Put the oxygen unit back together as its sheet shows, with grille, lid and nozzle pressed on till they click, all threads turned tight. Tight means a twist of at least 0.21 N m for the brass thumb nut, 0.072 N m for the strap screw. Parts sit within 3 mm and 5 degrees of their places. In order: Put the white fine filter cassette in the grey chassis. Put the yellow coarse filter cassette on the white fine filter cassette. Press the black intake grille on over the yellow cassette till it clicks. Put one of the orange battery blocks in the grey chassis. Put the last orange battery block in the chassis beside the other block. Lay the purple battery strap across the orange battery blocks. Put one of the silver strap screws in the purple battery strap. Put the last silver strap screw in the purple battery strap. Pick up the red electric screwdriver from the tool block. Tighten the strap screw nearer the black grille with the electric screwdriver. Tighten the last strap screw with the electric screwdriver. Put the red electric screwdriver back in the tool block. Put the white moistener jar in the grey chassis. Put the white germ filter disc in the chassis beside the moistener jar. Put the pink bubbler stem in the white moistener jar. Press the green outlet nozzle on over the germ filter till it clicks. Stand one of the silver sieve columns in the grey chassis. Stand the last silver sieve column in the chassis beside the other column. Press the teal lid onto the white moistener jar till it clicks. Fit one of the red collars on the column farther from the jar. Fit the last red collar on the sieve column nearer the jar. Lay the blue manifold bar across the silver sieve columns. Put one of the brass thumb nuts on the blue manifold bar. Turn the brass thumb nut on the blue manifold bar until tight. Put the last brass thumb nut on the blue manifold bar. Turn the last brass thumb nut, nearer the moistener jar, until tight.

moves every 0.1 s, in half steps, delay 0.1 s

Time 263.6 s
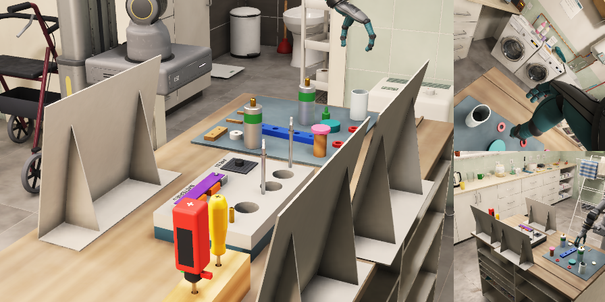C523 R583614699500600500582500443060t512503605i520576606m506576606e488555740

hold
hold
R502518505
R508542514
R514570525500498500500
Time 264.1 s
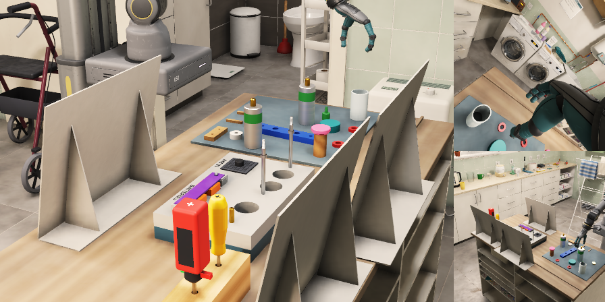C523 R583616699500600500582500443060t512503605i520576606m506576606e488555740

R519590533500494500500
R522604536501486498500
R522606536501480498500
R520594531501478498500
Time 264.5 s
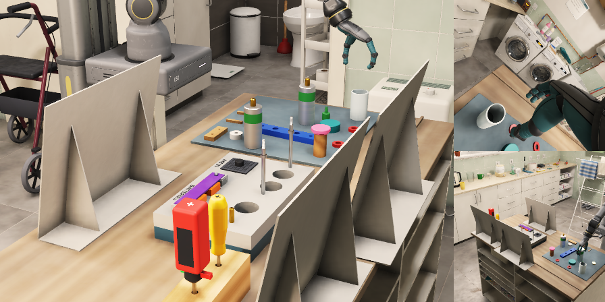C523 R586630705500600500584500446060t512503605i520576606m506576606e492560742

R516578525500480500500
R511558517500484500500
R507540509
R503526503
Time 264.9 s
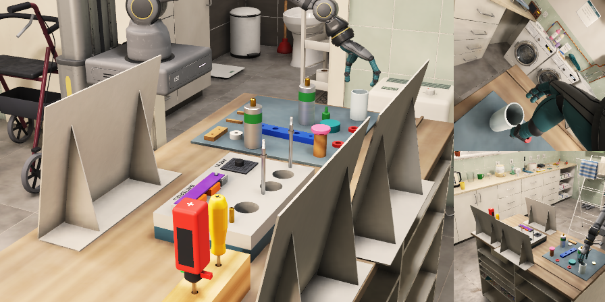C523 R589643709500600500590500456060t512503605i520576606m506576606e495566740

R500516500
hold
hold
hold
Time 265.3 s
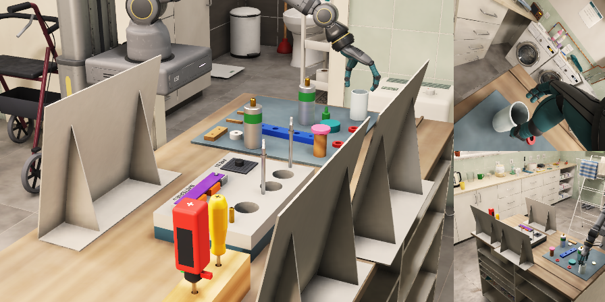C523 R589645709500600500590500457060t512503605i520576606m506576606e496568740

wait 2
R499516497
R500530496503500499500
R500544496
R499544497
